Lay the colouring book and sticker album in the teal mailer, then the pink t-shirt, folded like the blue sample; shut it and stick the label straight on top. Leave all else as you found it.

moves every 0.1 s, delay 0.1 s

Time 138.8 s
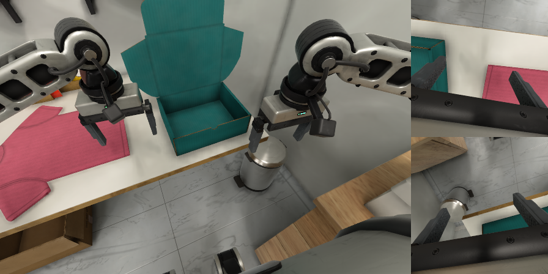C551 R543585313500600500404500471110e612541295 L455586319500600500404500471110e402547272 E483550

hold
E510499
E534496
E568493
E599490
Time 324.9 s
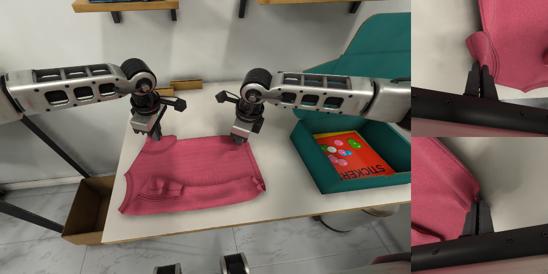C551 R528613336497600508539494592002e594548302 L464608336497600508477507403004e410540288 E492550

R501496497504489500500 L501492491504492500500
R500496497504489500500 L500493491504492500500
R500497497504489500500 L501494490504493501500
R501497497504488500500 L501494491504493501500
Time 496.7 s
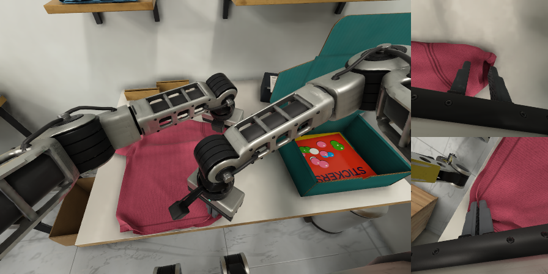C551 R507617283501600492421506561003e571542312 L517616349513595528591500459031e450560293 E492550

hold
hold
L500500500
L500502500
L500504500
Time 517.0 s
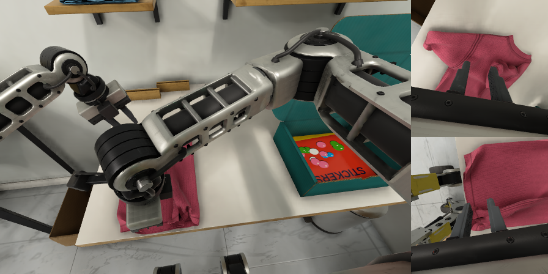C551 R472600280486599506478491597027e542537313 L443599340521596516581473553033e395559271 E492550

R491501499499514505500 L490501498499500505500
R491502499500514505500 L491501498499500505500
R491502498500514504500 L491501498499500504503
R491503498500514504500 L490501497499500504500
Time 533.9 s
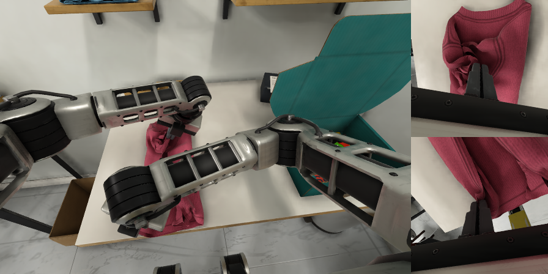C551 R464613279476596514593527475003e542570302 L473612341458589518590543495002e434553294 E492550

R501501499497510502500
R501501500498509502500
R501501500498507501500
R501502500498505501500
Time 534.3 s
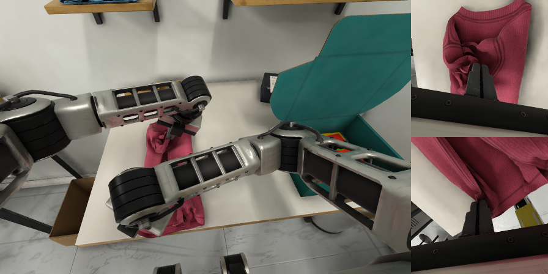C551 R465614279475596513587528460003e544573301 L473612341458589518590543495002e434553294 E492550

R500501500499503500500
R500500500
hold
hold
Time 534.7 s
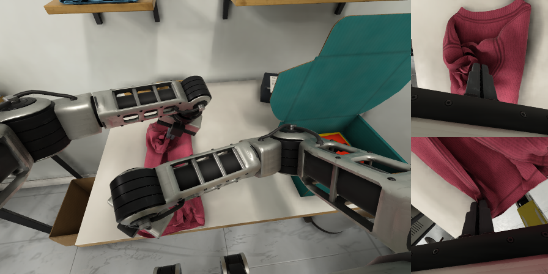C551 R465614279476596513585528455003e544573300 L473612341458589518590543495002e434553294 E492550

R498499499 L498499499
R495498499 L495498499
R493499499 L493498499
R493500499500500500510 L493499500500500500510
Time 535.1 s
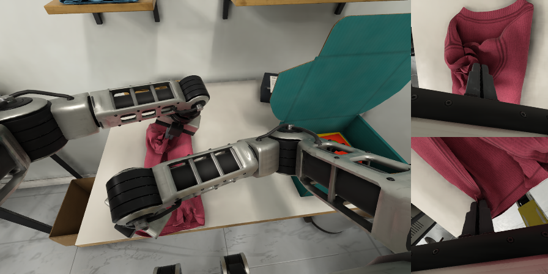C551 R464614279476596513585528455003e543573300 L471611340458589518590543495002e433552294 E492550

R496501499500500501507 L496499500500500500508
hold
R500500500500500500496
L499500500500500500497
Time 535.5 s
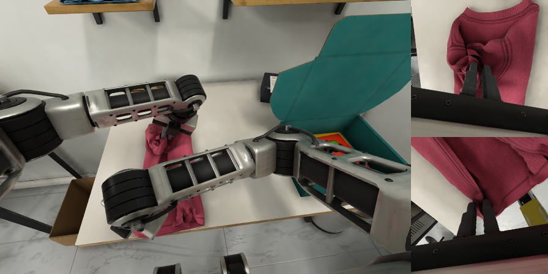C551 R462614279475596513585528455013e541573299 L470611340458589518590543495010e431552294 E492550

hold
L500500500500500500506
hold
R500500500500500500510 L500500500500500500506
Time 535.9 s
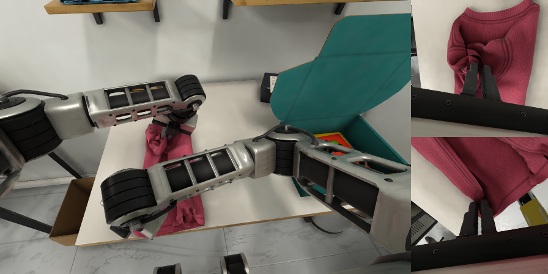C551 R462614279475596513585528455007e541573299 L470611340459589518590543495009e431552294 E492550

hold
R500499500500500500509 L501498499500500500505
R501495500 L503494499
R502491499 L505491498500500500504
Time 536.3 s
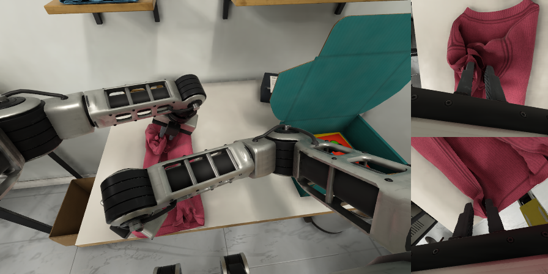C551 R463613279475596513585528455022e541573300 L470610340458589518590543495020e431552294 E492550

R504488498 L506488497
R505484498 L506486497
R506484499500499499500 L504489498500500499500
R508485501500498498503 L501493500501499497506
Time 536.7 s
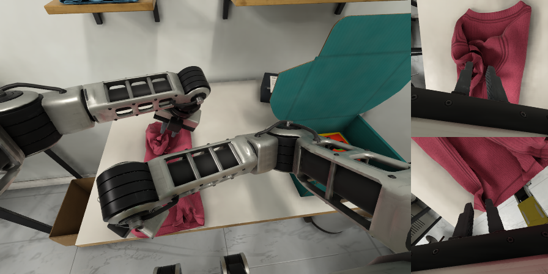C551 R465607278476596513585528456022e541571301 L473604339459589518591542495024e432550295 E492550

R512482504499497496500 L498495500501498495500
R516478505499495495500e505485510 L498495500500498494504
R521477506499494495500e510474516 L497496500500498494500
R524480508499493495505e516468518 L496497500501498494504
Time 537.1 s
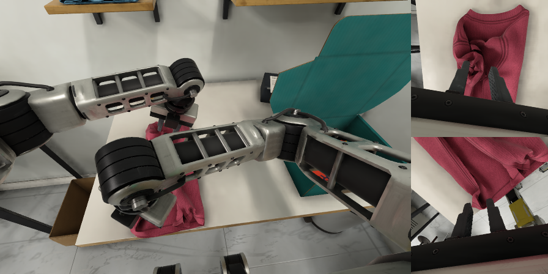C551 R470599280480597511589522461025e542567304 L472602339465592518593536498034e429549294 E492550

R527487511499491496500e524477513 L495498499501498494500
R528493513500489498500e531487508 L494498499500498494500
R529496515501489499500 L494499500500498494500
R529497517502489499504 L493500500500498494500
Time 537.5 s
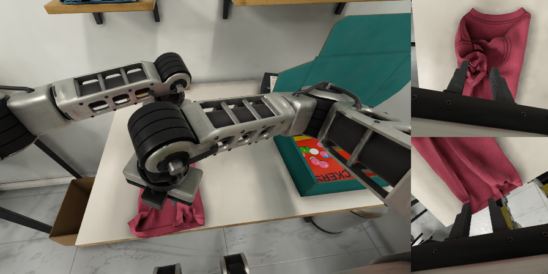C551 R484593286483598508595518476030e557556310 L469601339474595518597526502038e421550292 E492550

R528497518502490500500 L492502499500497493500
R527498519501490500500 L492503499499497494503
R527499519501490499500 L493504499499498495500
R527499520501491500500 L494503499499499497500
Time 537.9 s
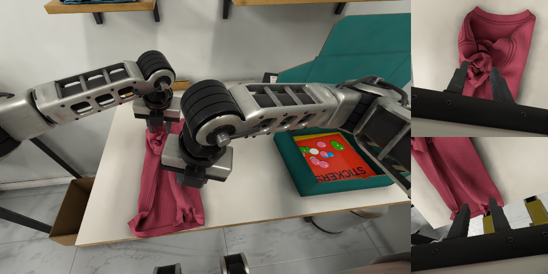C551 R495592293482598507598518490034e570554310 L466602338482597516598518505041e417551290 E492550

R526499519501492500500 L496502499
R524500518501493500500 L499501500500499499500
R519500514501494500500
R513500511501496500500 L500500500500500500500
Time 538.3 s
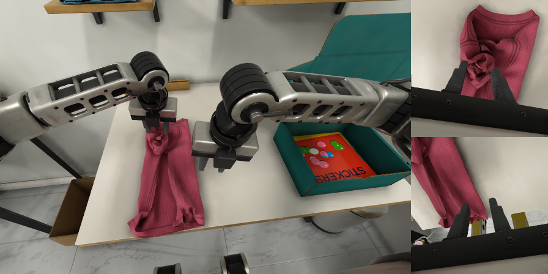C551 R506592301481598507598519502034e585552306 L465603338484597516599515506041e414552288 E492550

R507500506
hold
R500500499500500499500
hold
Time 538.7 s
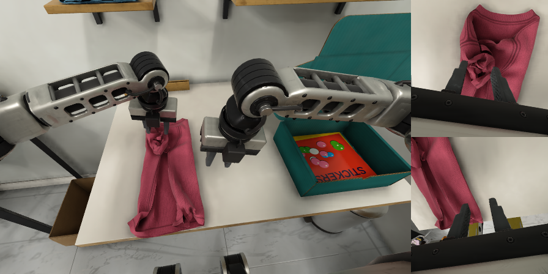C551 R509592303481598507598518505034e590551304 L465603338484597516599515506041e414552288 E492550

hold
L501504500
L501509499
L500513499
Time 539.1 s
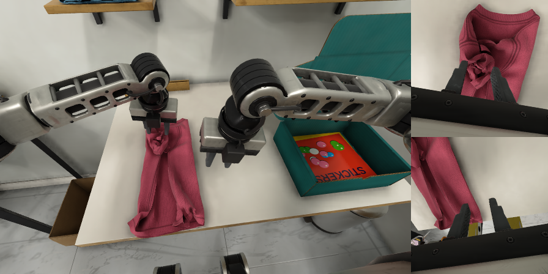C551 R508592303482598507598518505034e589551304 L465604338484597516599515506041e415552288 E492550

L500514499
L500514499
L500512499
L500509499
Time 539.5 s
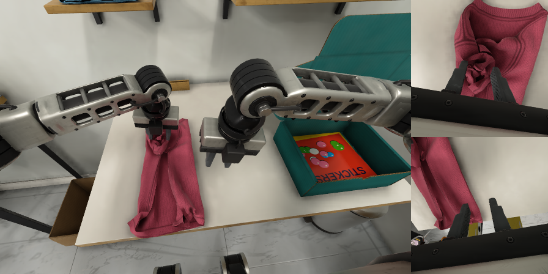C551 R508592303482598507598518505034e589551304 L465610337484597516599515506041e415555288 E492550

L501506499
hold
hold
L500500500500500500490
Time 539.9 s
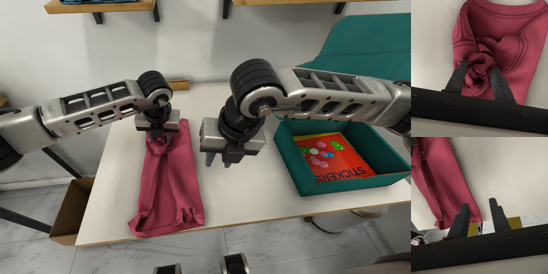C551 R508592303482598507598518505034e589551304 L465612337484597516599515506041e415556287 E492550

hold
L499500500500500500492
hold
L500500500500500500503
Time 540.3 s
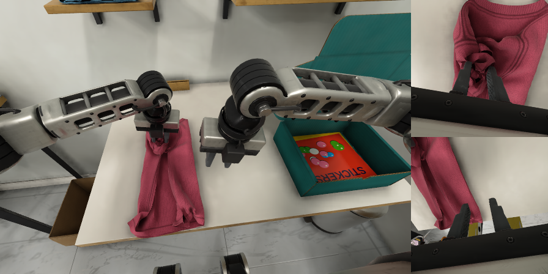C551 R508592303482598507598518505034e589551304 L465612337484597516599515506027e415556287 E492550

L501500500500500500490
L500500500500500500490
hold
hold
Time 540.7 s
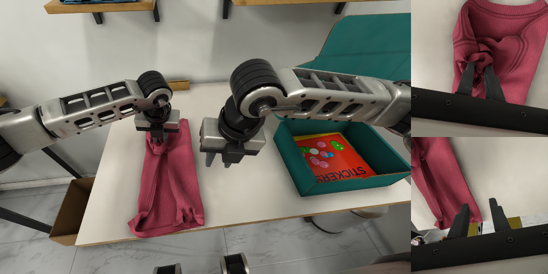C551 R508592303482598507598518505034e589551304 L465612337484597516599515506020e415556287 E492550

L500500500500500500490
hold
hold
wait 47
L500500500500500500495
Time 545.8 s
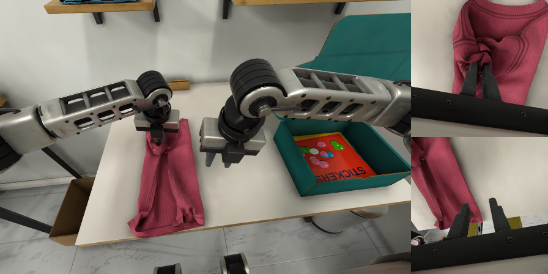C551 R508592303482598507598518505034e589551304 L465612337484597516599515506010e415556287 E492550

L500500500500500500495
hold
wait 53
L502498501
L503495501499500500500
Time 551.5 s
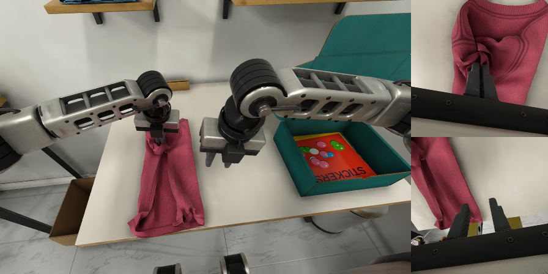C551 R508592303482598507598518505034e589551304 L465612337484597516599515506003e415556287 E492550

L505492502498500501500
L507492502497500501500
L509495503496500501500
L509498503496500501500
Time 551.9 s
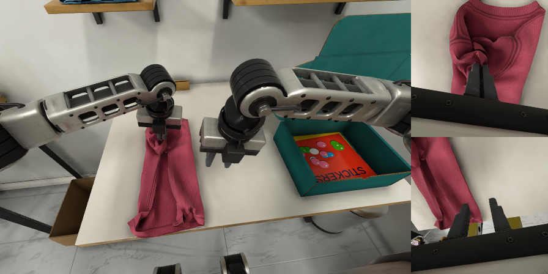C551 R508592303482598507598518505034e589551304 L468609338483598512598517506003e419554290 E492550

L510500503496500502500
L510501503496500502500
L510502503497500501500
L509503503497499501500
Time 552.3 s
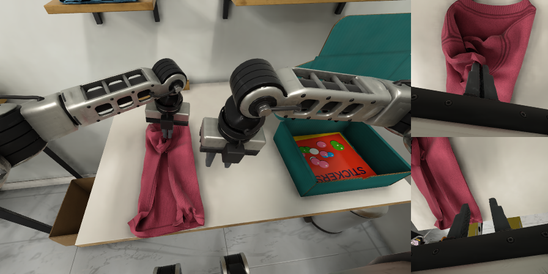C551 R508592303482598507598518505034e589551304 L472609340480598506598519505003e426553292 E492550

L509505503497499501500
L509507502498500501500
L507507501
L504506501499500500500
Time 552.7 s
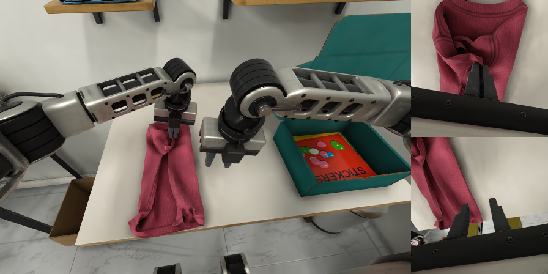C551 R508592303482598507598518505034e589551304 L476611340479598502598521505003e431554294 E492550

hold
hold
L500500500
hold
hold
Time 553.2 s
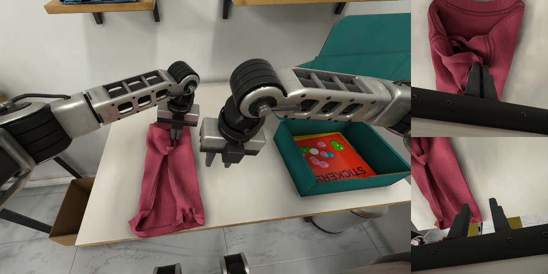C551 R508592303482598507598518505034e589551304 L477613341479598501598521504003e433554294 E492550

L500500500500500500506
hold
hold
hold
L500500500500500500508
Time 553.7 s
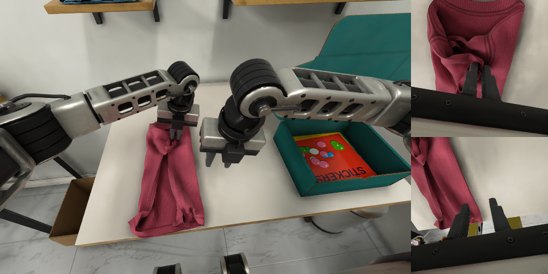C551 R508592303482598507598518505034e589551304 L477613341479598501598521504009e433554294 E492550

hold
L501498500500500500505
L502495500
L504492500
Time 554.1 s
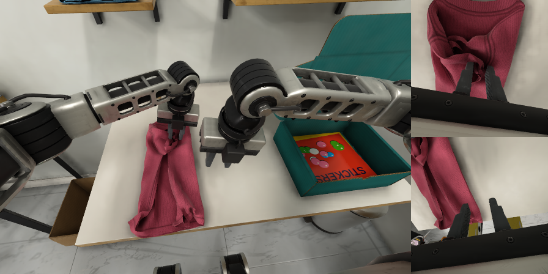C551 R508592303482598507598518505034e589551304 L477613341479598501598521504022e433554294 E492550

L505487500
L505484500
L501486497499500499500
L495489494499500498504
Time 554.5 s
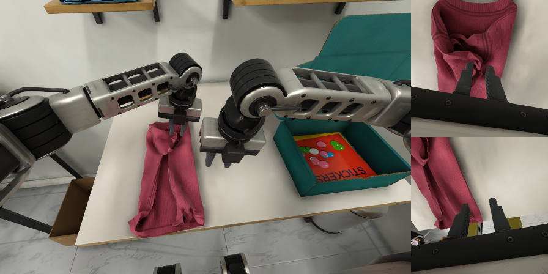C551 R508592303482598507598518505034e589551304 L479607341479598501598521504022e434552295 E492550

L491490492499499496500
L488488489499499494504
L486485484498499493500
L485484481498499493503
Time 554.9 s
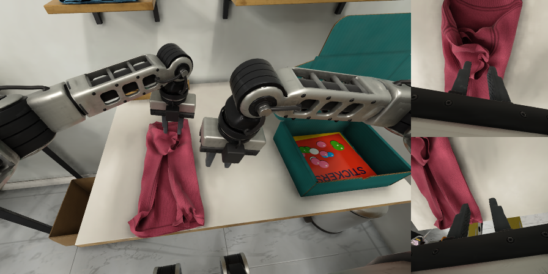C551 R508592303482598507598518505034e589551304 L476602337485599500599515505029e426551293 E492550

L485486479498498492500e467494488
L484490477498498491503e465494485
L484494474498498491500e465499481
L485499472497498491504e468505478
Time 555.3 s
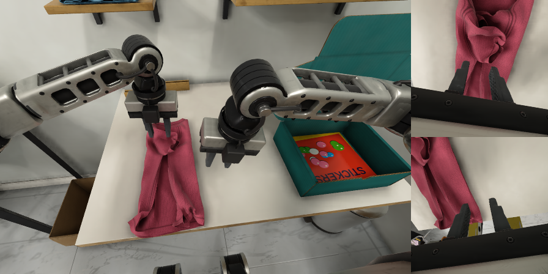C551 R508592303482598507598518505034e589551304 L469596328497600498600503507035e412550287 E492550

L485500472497499492500
L486501471498499492503
L487501471498498493500
L487501471498498493503
